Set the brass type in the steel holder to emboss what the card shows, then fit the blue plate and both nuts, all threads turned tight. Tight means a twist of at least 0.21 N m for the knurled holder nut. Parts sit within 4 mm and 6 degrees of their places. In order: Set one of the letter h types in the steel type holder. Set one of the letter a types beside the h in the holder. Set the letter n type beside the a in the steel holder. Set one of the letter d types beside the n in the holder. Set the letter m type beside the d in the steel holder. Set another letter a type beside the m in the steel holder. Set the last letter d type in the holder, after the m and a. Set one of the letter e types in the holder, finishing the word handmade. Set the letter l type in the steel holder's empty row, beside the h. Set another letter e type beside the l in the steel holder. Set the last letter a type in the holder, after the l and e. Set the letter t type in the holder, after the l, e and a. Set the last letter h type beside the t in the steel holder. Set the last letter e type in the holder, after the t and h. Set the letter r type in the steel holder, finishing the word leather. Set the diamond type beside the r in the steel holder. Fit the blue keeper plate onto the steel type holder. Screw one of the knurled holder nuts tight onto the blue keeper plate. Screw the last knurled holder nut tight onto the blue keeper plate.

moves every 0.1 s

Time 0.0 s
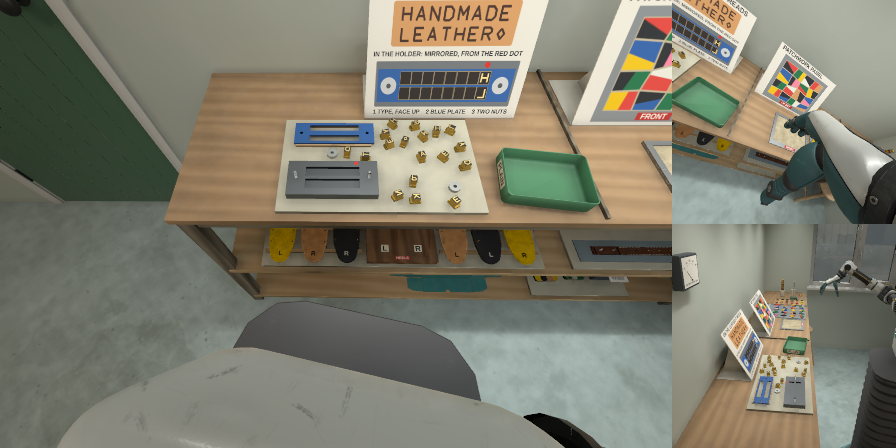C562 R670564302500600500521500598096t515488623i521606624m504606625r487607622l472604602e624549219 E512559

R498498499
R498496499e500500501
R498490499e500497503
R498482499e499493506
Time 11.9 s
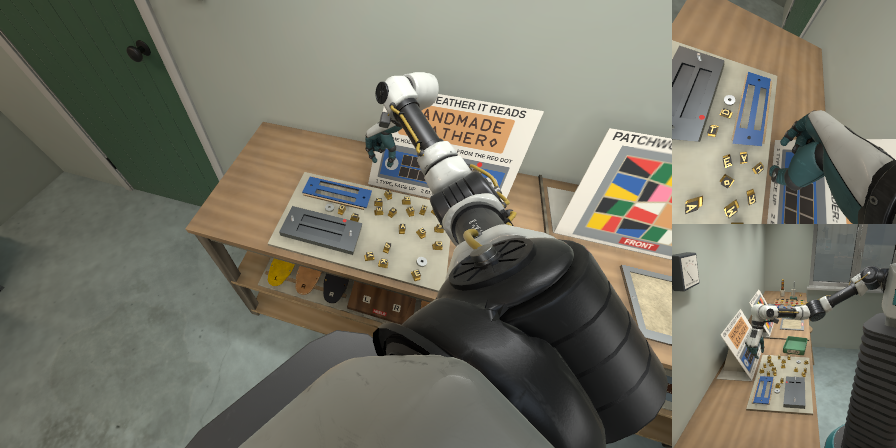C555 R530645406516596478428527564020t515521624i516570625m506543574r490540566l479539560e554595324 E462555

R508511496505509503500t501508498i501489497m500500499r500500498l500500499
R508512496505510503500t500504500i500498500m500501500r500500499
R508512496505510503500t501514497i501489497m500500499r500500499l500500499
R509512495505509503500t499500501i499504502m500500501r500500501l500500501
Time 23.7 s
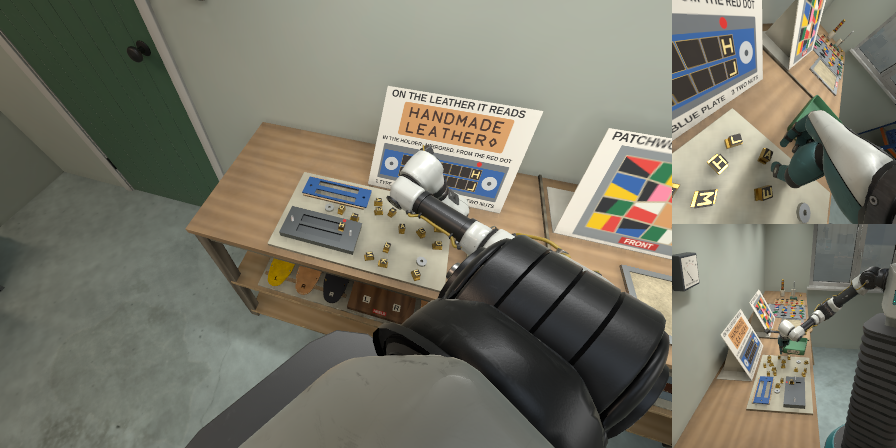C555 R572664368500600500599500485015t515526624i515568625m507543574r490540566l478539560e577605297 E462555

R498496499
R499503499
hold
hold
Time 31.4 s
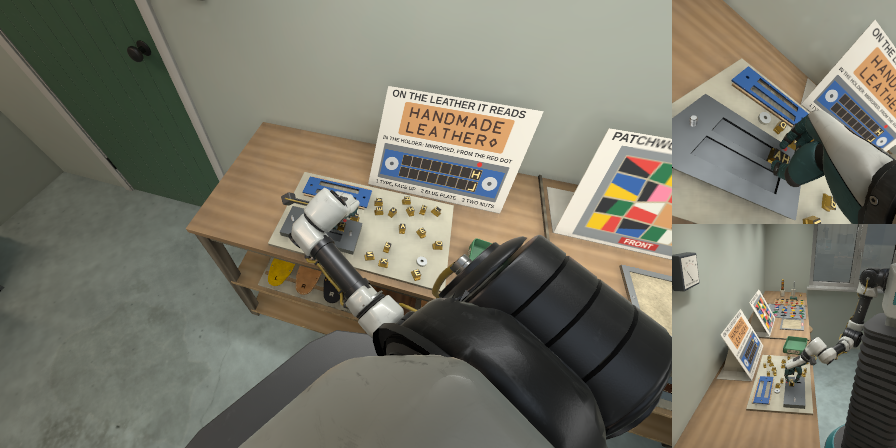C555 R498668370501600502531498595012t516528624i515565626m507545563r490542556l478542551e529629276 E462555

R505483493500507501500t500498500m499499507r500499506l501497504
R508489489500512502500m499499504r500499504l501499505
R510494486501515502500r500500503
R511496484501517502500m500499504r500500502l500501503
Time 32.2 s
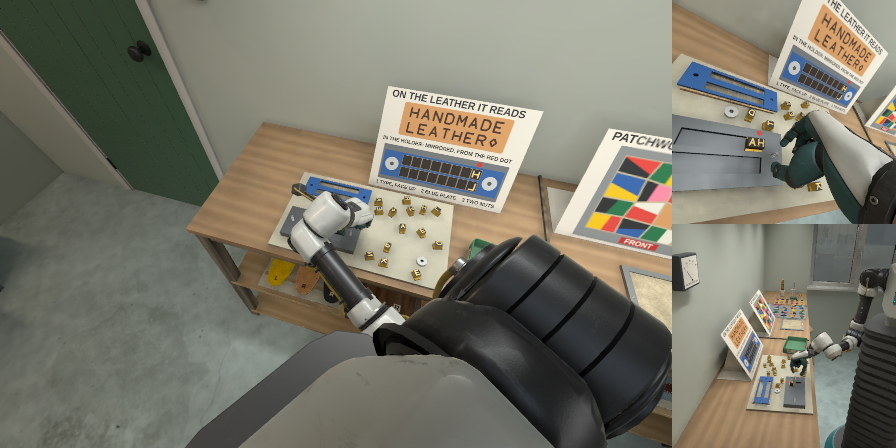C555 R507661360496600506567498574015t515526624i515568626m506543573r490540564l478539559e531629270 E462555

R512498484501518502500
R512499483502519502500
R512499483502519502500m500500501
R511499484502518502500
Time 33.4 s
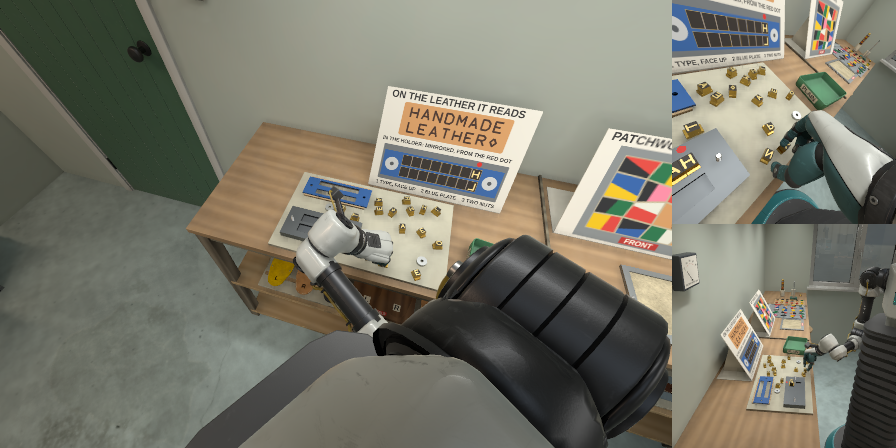C555 R520665344497598519599500514015t515526624i515568626m506543574r490540566l479539560e533630261 E462555

hold
R499499499500500500500
hold
hold
R499504505
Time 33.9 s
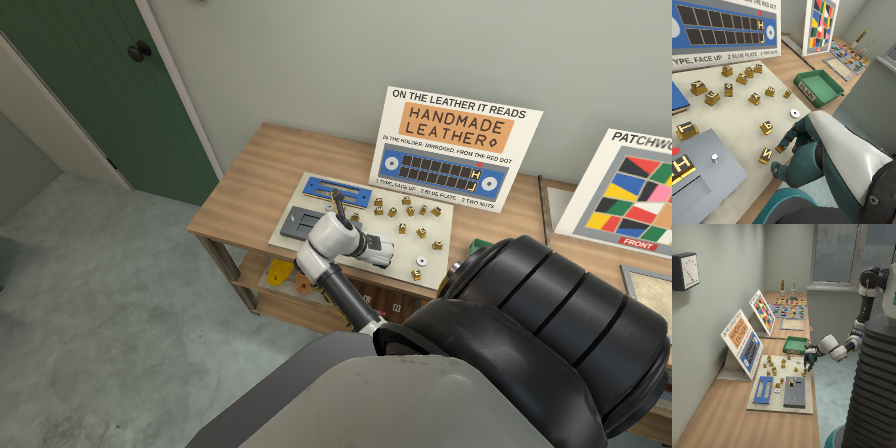C555 R521666343498598519599500511015t515526624i515568626m506543574r490540566l479539560e533630261 E462555

R499509510
R499513510
R499513507t499504500i500493499
R499511503
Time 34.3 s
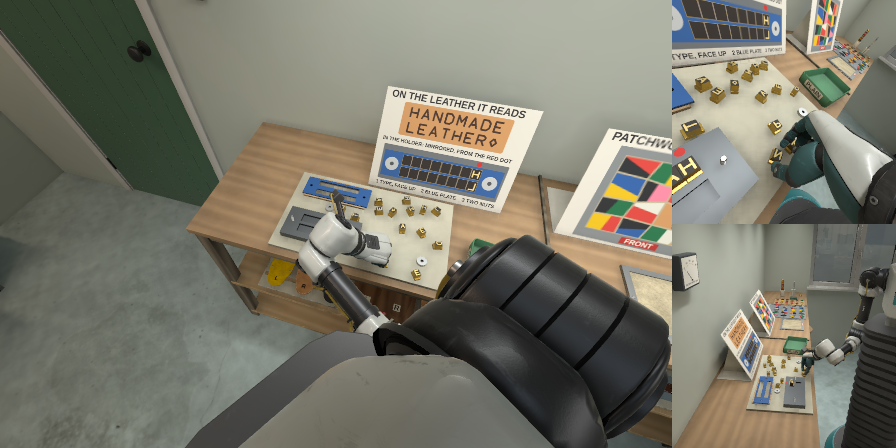C555 R521671346498598518599500511011t515527624i515565625m506543574r490540566l479539560e534630264 E462555

R499508501i500494500
Rt500504500i500497500
R499501499i500499500
Rt500503501i500500499
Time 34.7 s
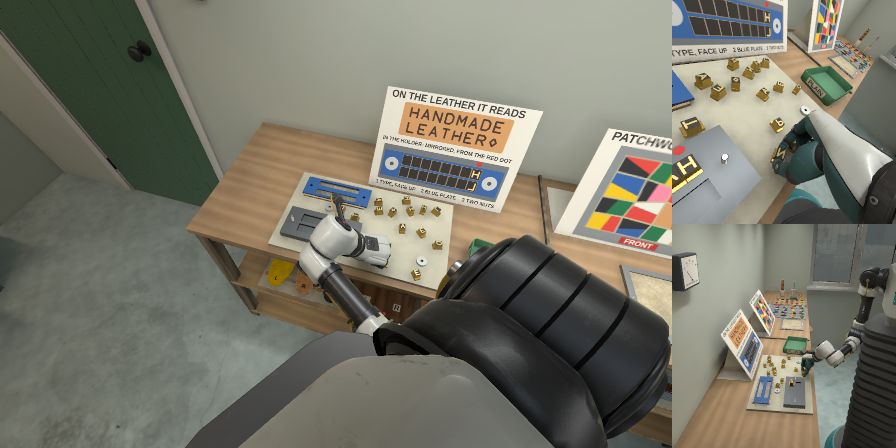C555 R521673347498598519599500511007t515531624i515562626m506543574r490540566l479539560e534630264 E462555

R499500500t500505499i501492498m500500499l500500499
R500499500t501512496i502485495m500500497r500500497l500500497
R500497500t502518493i504479493
R499493499i503482493m500500497r500500497l501500497
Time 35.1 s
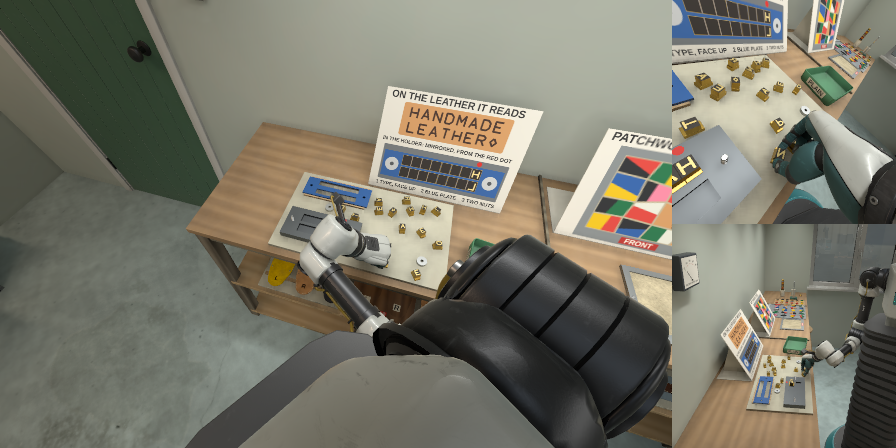C555 R521673347498598518599500511004t515532624i517559625m506543572r490540563l479539557e534630264 E462555

R499488499t502519493i503481493m500500497r500500497l501501498
R499483500i502482493m500500497r500500497l501500498
R499479500500499500500m500500497r500500497l500500498
R496477503500496501500t502517494m500500497r500500497l500500498
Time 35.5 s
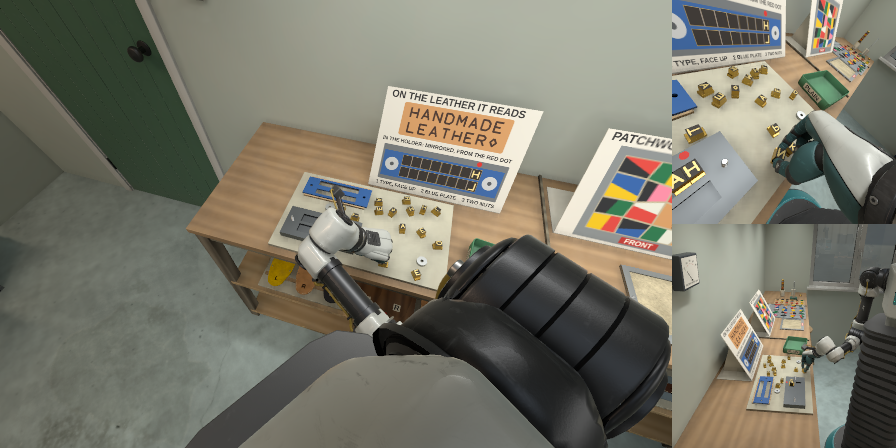C555 R521667347498598519599500511004t515532624i516559625m506544568r490540560l479540554e534630265 E462555

R493479505500492501500i503483494m500500497l500500498
R490483509500488501500t503516495i503484494m500500497r500501498l500501498
R488487511500485501500m500500497
R486491514500483502500t502515496i502485495l500501499
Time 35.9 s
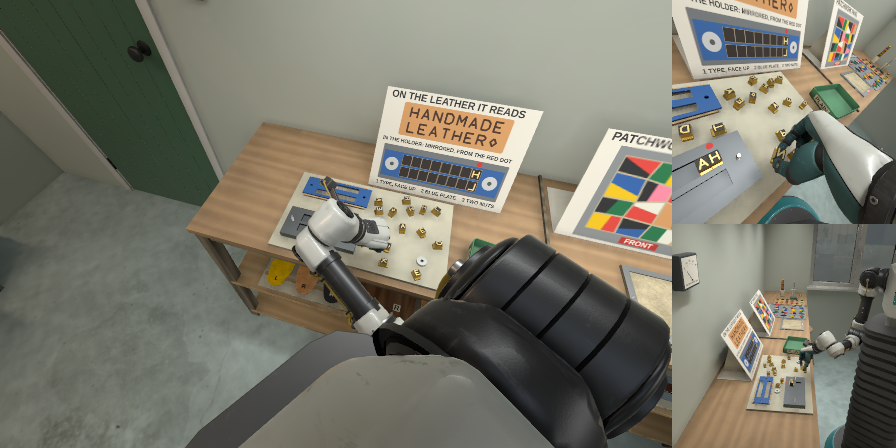C555 R517660351493598517596502530005t515532624i516559625m507544564r491540557l479541552e533630266 E462555

R485495514499482502500t502514496i502486495m500501498r499501499l500501499
R484497515499481502500
R485497515500481502500t502513496i502488496r499501499
R485497514500481502500t502512496r500502499
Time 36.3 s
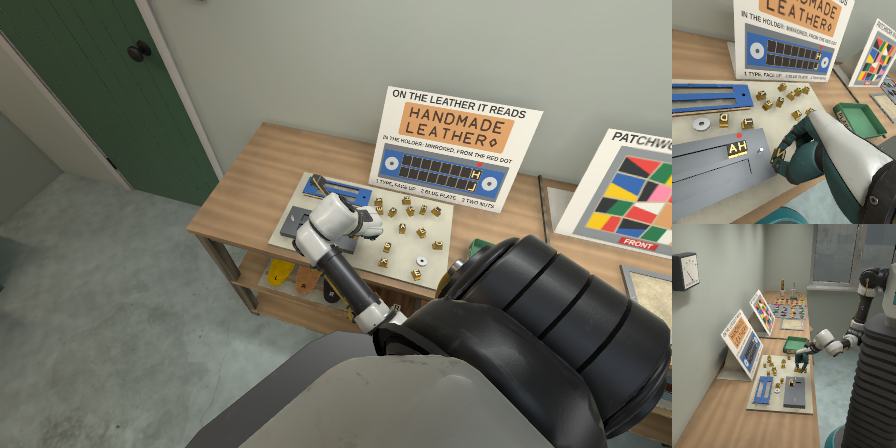C555 R511660357486598513584505553006t515531624i516559625m507545563r490541556l478542551e534630268 E462555

R485498514499481502500t501511497i501489497
R485498514499481502500
R485499514499482502500
R485499515498481502500t501509498i501491497
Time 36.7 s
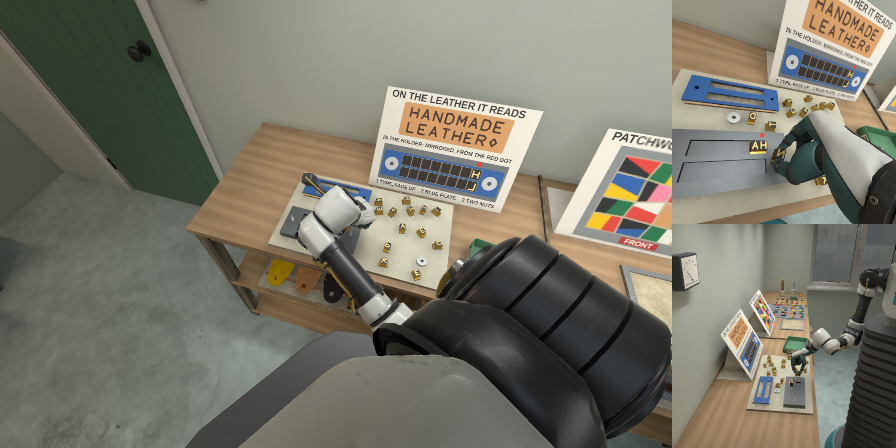C555 R505660362481598508569508571006t515531624i516559626m507545563r490543556l478542551e535629272 E462555

R484499515498481502500t501507498i501493497
R485500514499482501500t501505499i501495498m500500501r500500501
R484501514499482501500t501505499i501496499m500500502r500499502l500499501
R485502514498482501500t501509498i501492498l500499502
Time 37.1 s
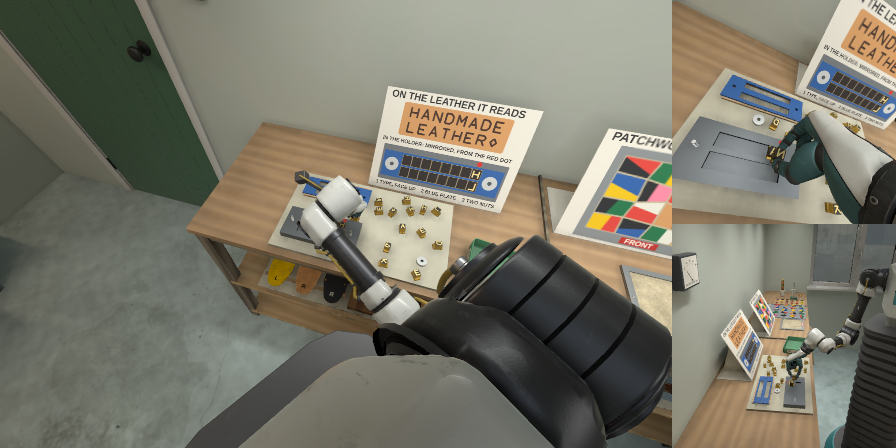C555 R498661368478598498545511588006t515531624i516560626m507545564r490542557l478541552e536628277 E462555

R487503512498484501500t502514496i502487496l500500501
R489505510499487501500t501512496m500500499r500501499l500501500
R492506507499491501500t501511497i502488496l500501499
R495504503500495501500t501510498i502489497
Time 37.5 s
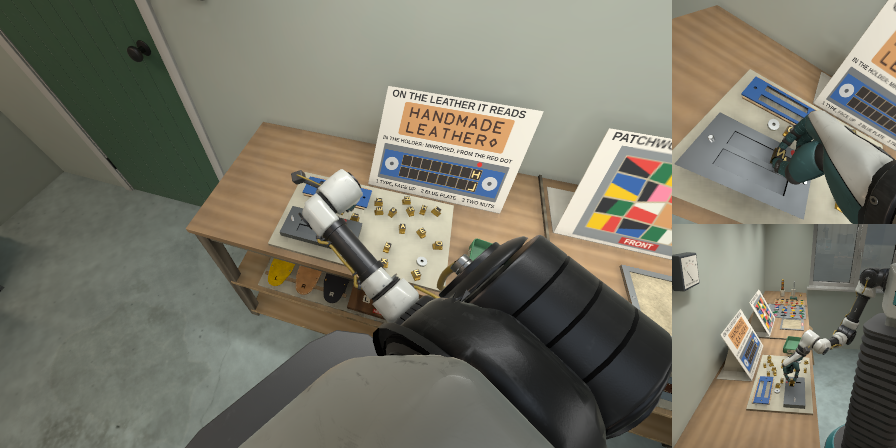C555 R494663372478597492530514594005t515532624i516560626m507545563r490543557l478542552e536627282 E462555

Rt501509498i501490497
Ri501491497r499500499
Rt501507498i501493498l501500500
Rt501505499i501495499m500500502r500500501l501499501
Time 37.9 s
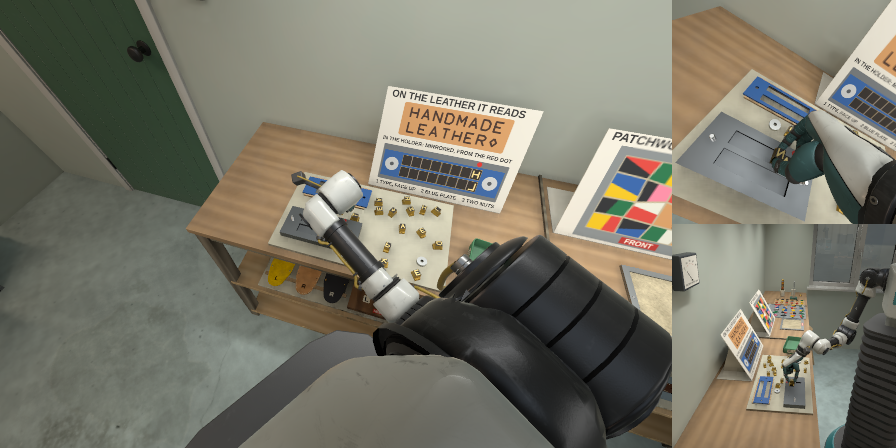C555 R494664372478597493529514595006t515531625i516560626m507545563r490543556l478542551e536627282 E462555

Rt500504499i500496499m500500503r500499503l501499502
Rt500503499i500496499m500499504r500499504l501499503
R500502499502501499500i500497499m500499504r500499503l501499503
R500506499503502498500t500502499m500499504r500499503l500499503
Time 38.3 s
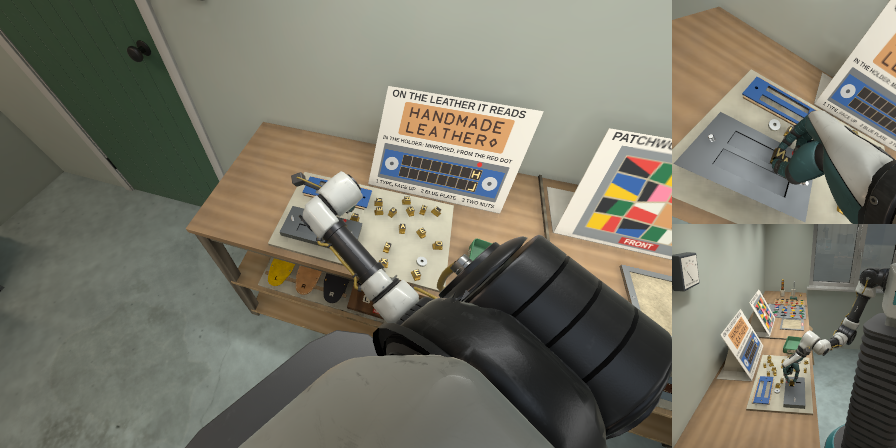C555 R494664372478597494530513595006t515531625i515560626m507544568r490542560l479540555e536627282 E462555

R501509498502502499500r500499503
R501508499t501504499i501496499m499500502l500500502
R501506499t501508498i501492498m500501500r501500500l501500500
R501504500t501512497i502489497m500500497r500500497l501501498
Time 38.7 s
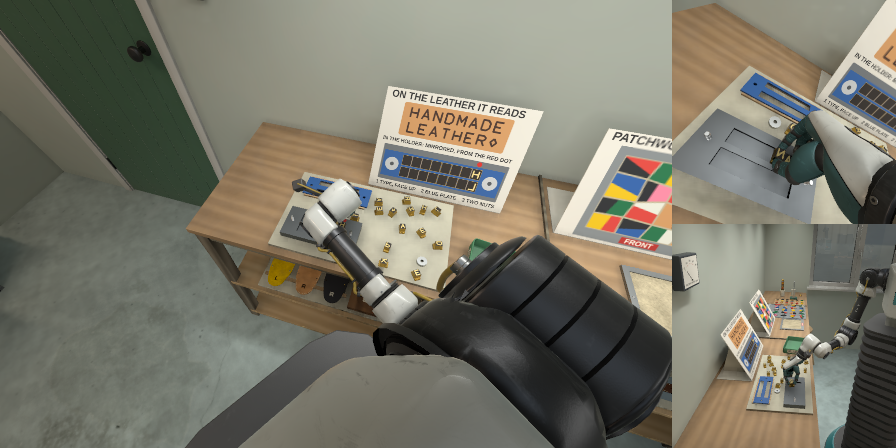C555 R495668372479598496531511594006t515531624i516560626m506543570r490541563l479540557e536628280 E462555

R501503500i502489496
R501501502501500499500t501510498i502490497m500500497r500500497l500500498
R499500500505500498500t501508498i501492497m500500497r500501497l500500498
R498500497509500497500i501493498
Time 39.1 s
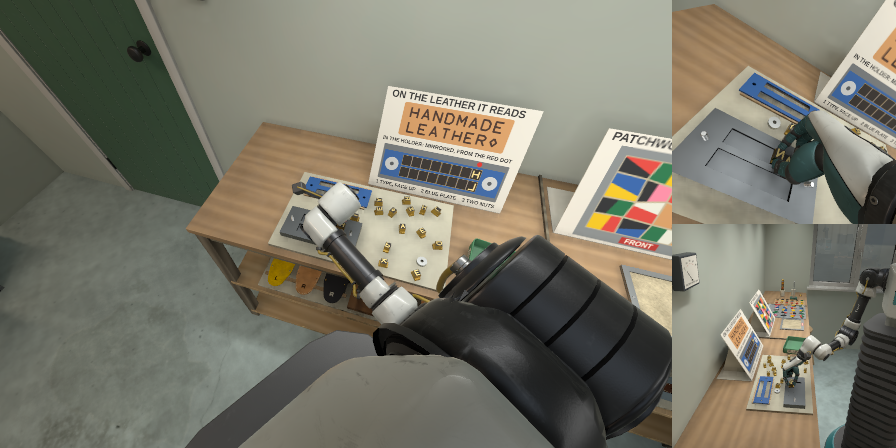C555 R495669372481598500531507595006t515530625i516559626m507544566r490541558l479540553e536628279 E462555

R499502495510500497500t500507498i500495498m500501498
R499503496508500498500i500495499m500501500r500501500
R500502497505500499500t500506499m500500501r500500501
Rt501508498i501492498
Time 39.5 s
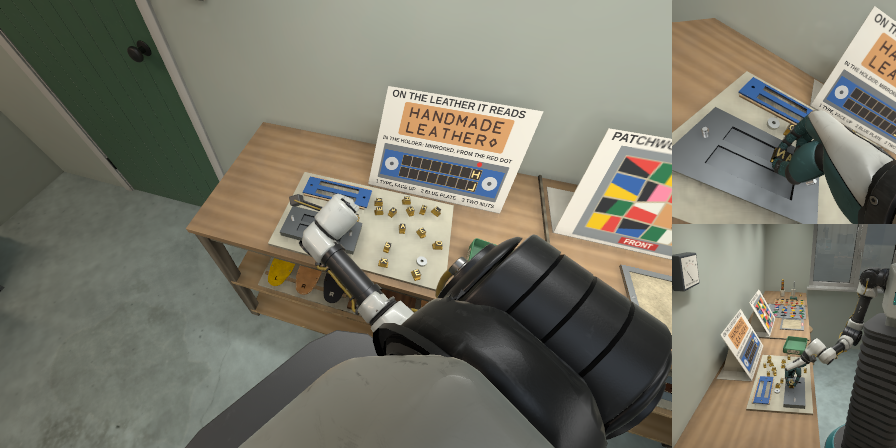C555 R495670372483598509531496595006t515531624i515560626m507544565r490542559l479540553e535629274 E462555

Rt501506499i501493498
R500500499t500505499i501494498m500500501l500500501
Rt500504499i501495499m500500502r500500501
Rt500503499i501496499m500500503r500500502l500500502
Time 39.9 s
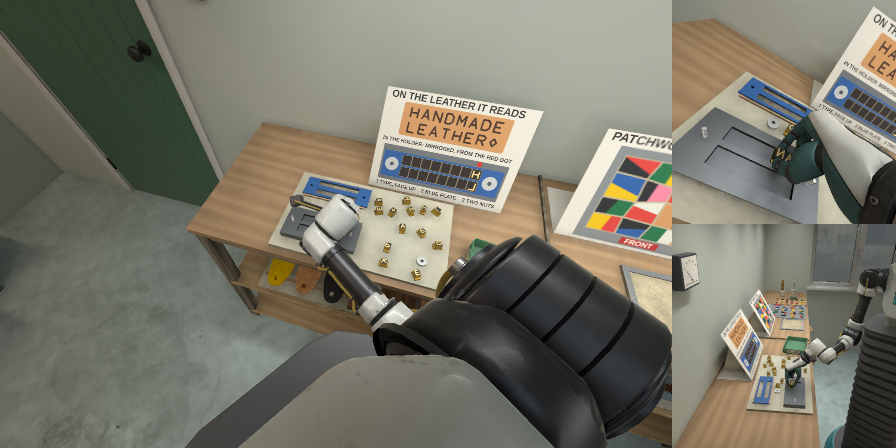C555 R495670372483598509531496595006t515531624i516560626m507544567r490541559l478540554e535629273 E462555

Rr500499503
Rt500501500i500498500m500500501r500500501
Rt500500501i499500500m500500498r500500498l500500499
R499498499t500498500i500502500r500500498
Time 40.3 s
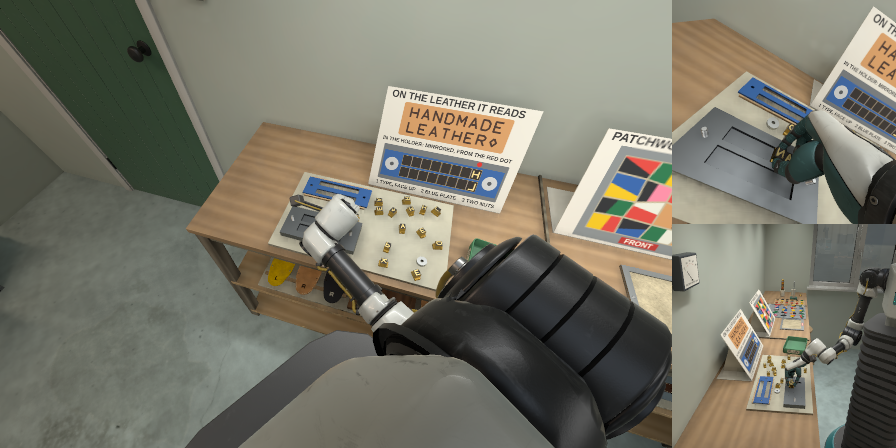C555 R495670372483598509531496595006t516531625i515561627m507544568r490541561l478540555e535629273 E462555

R499497499t500495500i500504499r500500499
R499493500t500495499i500504499
R499486500t500498500i499505500m500500501
R503482508498503497500t500498500i500505500m500500502r500500502l501499502
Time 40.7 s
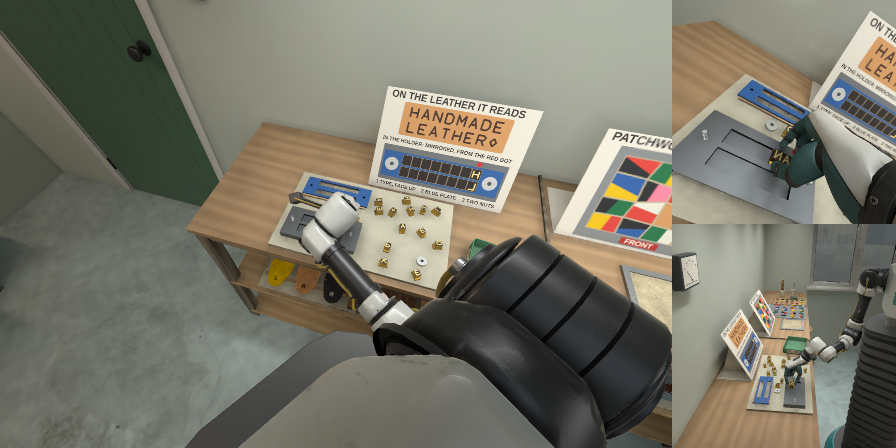C555 R495667372483598509532497595014t516526624i515567626m507544567r490541560l478540554e535629274 E462555

R511483522496507493500i500503500r500499504l501498503
R518489533494509490500m499500502r500499504
R520499536492510489500m499500502r500500504l500500502
R515504528494508491500i500499500m500500502r500500502l500500502
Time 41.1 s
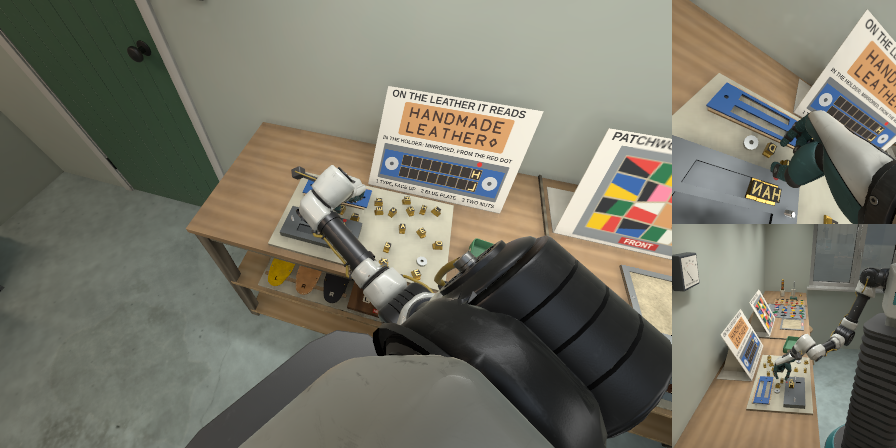C555 R502664383495600502542500591016t515525624i515569626m506544569r491540564l479539557e531626288 E462555

R507502513497504495500m500500502r500500502
Rm500500502l500500502
Rm500500502
Rm500500502
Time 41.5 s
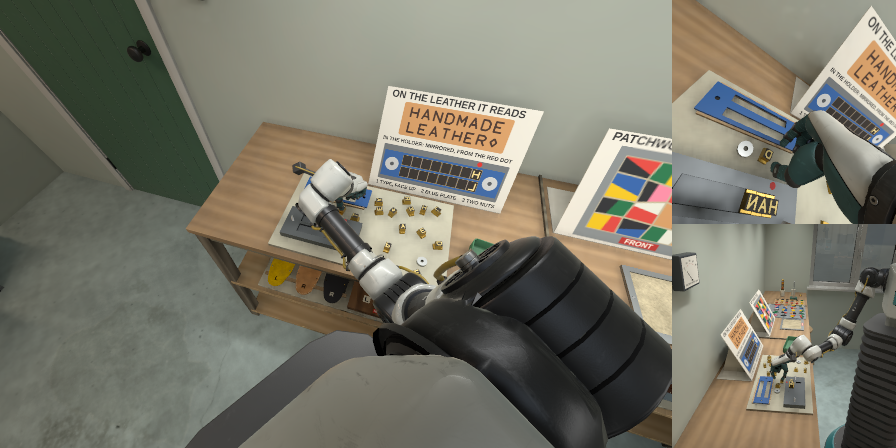C555 R504665386500600500545500589015t515525624i515568626m506543572r491540566l479539560e529624292 E462555

Rm500500502
Rm500500502
R498502501
R495507502
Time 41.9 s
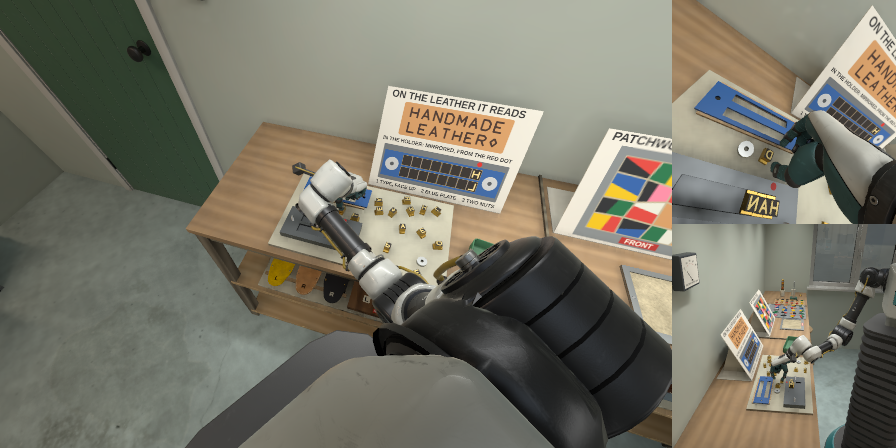C555 R504666386500600500545500589015t515525624i515568626m506543574r491540566l479539560e529624292 E462555

R494511503
R495514502
R497513501t500505500i500494500
R499510500
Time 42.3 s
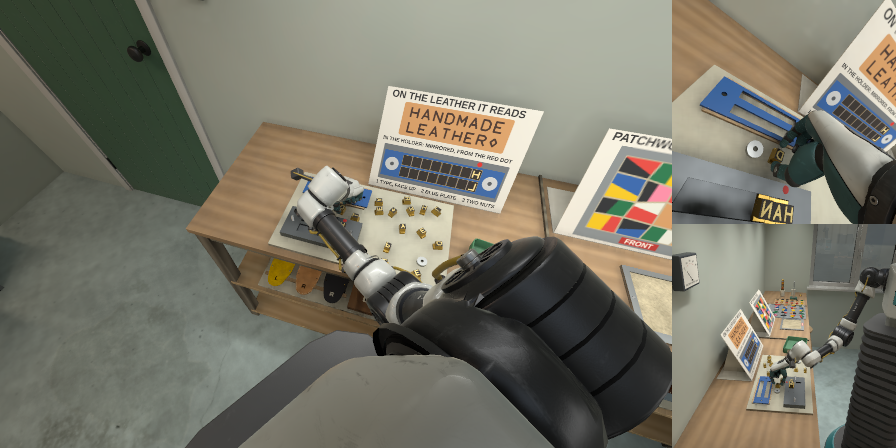C555 R502671387500600499545501589014t516526624i515567626m506543574r491540566l479539560e526624292 E462555

R500505499t499505500i500494500
R500502499t499504500i500496500
Rt500502499i500496499
R500499499t501508498i501491497m500500498r499500498l500501498
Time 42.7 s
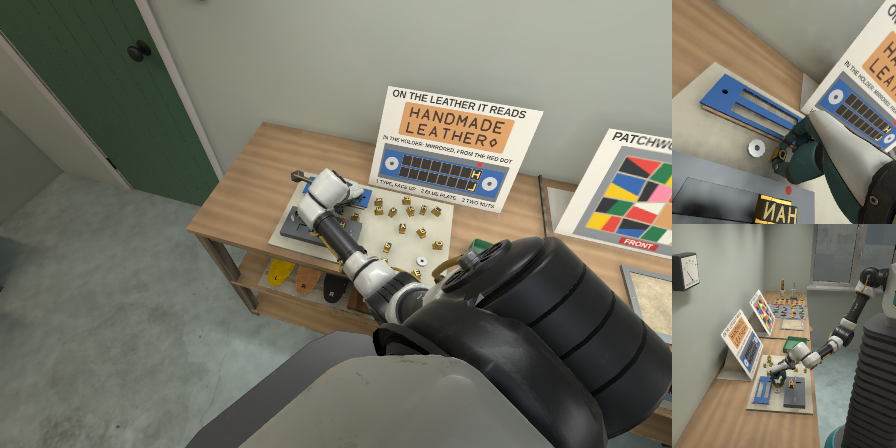C555 R502673388500600500545500589007t515530624i515561626m506543574r490540566l479539560e526624292 E462555

Rt502514495i503485494m500500497r500500497l501500497
R500498499t502517494i503483493m500500497r500500497l501501497
R500495499t502518494i503483493m500500497r500500497l501501497
R500490499m500500497r500500497
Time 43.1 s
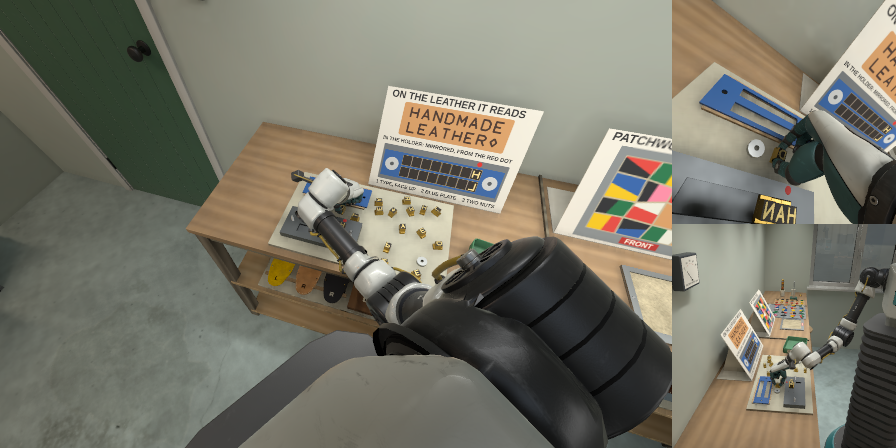C555 R502673387500600500545500589005t515531624i516559625m506544571r490540563l479540556e526624292 E462555

R500484499m500500497r500500497l500500498
R499480499t502518494m500500497r500500497l500500498
R493477492498497500500
R481477479495492502500m500500497r500501497l500501498
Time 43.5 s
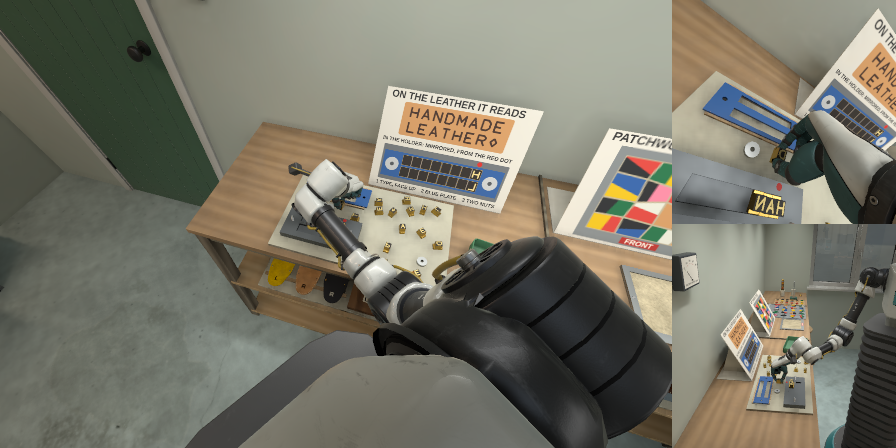C555 R501665385500600498543502590005t515531624i516559625m507544567r490540559l479540553e527624292 E462555

R472484468492489504500
R469494465491488504500m500500497l500501498
R477501473492491502500m500501498r499501499
R488502486
